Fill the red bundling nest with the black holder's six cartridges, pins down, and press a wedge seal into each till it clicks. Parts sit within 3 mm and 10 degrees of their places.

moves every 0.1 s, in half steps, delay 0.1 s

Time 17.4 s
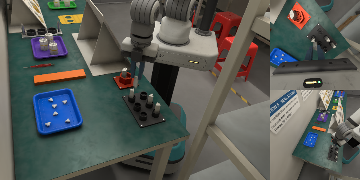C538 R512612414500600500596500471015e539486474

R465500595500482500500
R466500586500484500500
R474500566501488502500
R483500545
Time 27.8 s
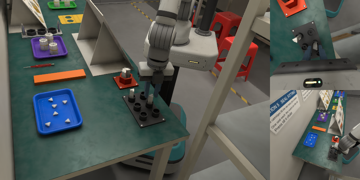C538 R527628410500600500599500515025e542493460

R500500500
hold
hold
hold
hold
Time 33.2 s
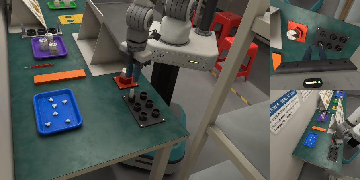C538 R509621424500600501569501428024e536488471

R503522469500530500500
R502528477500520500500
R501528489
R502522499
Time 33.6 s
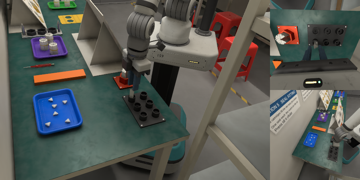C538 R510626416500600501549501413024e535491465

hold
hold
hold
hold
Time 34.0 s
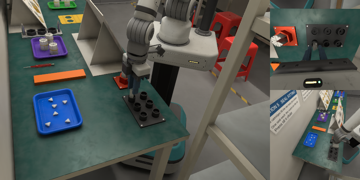C538 R510629416500600500549500413024e534493463

R500500500500500500488
hold
hold
hold
R500496500
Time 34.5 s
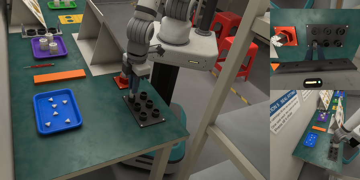C538 R510629416500600500549500413015e534493463

R500476500
R500456500500498500496
R500446506500490500500
R499446511500480500500
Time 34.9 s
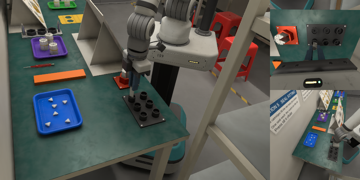C538 R510624416500600500549500413015e535491466

R497458518500470500500
R497470524500466500500
R495480528500466500500
R495486531500466500500
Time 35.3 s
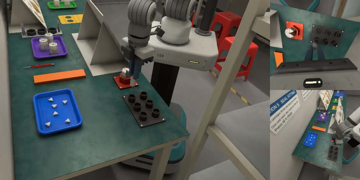C538 R510614419500600500566500425015e539486474

R494492534502464499500
R494498534503464500500
R494500534501466502500
R496500535500466500500
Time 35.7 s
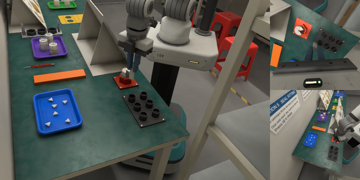C538 R509612426500600500583500445015e540484479

R494500536500466500500
R493500535500466500500
R493500535501464502500
R494498536501466502500
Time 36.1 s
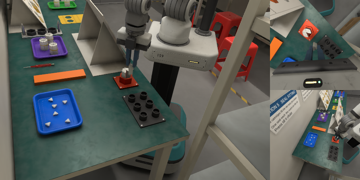C538 R507613434500600500595500468015e540483484

R495498538500474500500
R496500535500484500500
R497500521500492500500
hold
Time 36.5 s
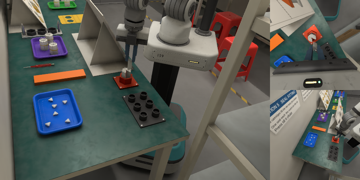C538 R506613442500600500599500488015e541481489

R500500500
hold
R500504500
R500518500
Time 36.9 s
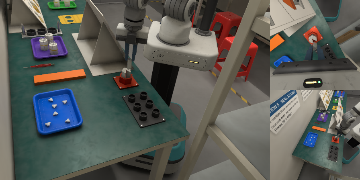C538 R506612443500600500599500489015e541481489

R498534501500498500500
R497540503
R497540505
R498534504
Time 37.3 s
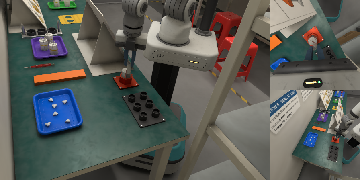C538 R506619443500600500599500490015e538483484

R500528503
R501522502
R500516500
R500510500
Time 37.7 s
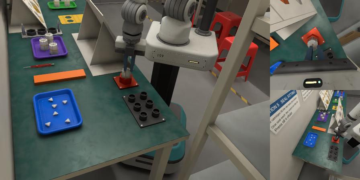C538 R505626444500600500599500490015e534485480

hold
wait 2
R500498500500500500510
R500498500500500500507
hold
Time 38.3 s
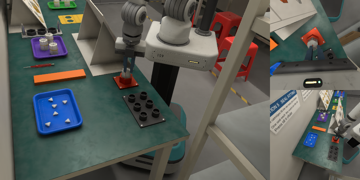C538 R505626444500600500599500490015e533486479

hold
R499488498
R496464495
R479456478
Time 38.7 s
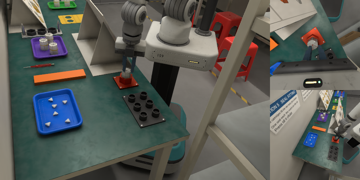C538 R505625443500600500599500490022e533485480

R450472450500502500500
R425490432502506499500
R411498434502506499500
R407500442500506500500
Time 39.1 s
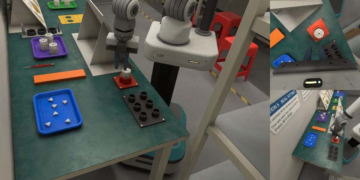C538 R496619434500600500599500488022e531486478

R405500446498506501500
R404500445498506501500
R404500448501508502500
R404502448501508502500
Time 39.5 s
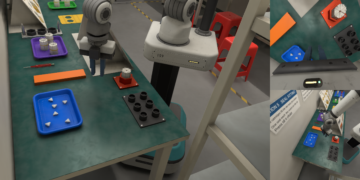C538 R475619422501600500599499483022e520494470

R404508448498506501500
R416528453498506501500
R434558464
R458570478498502501500
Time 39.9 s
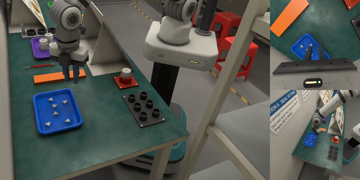C538 R455622410500600500598500478022e507506462

R482560491498502501500
R499538498
hold
hold
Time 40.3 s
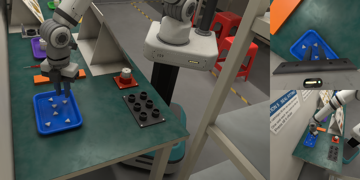C538 R449634407500600500597500477022e501515457

hold
R500500500
R500508500
R502522499500502500500
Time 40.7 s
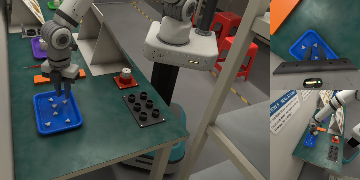C538 R449634407500600500597500477022e501515456

R502530499
R502528499
R500518500
hold
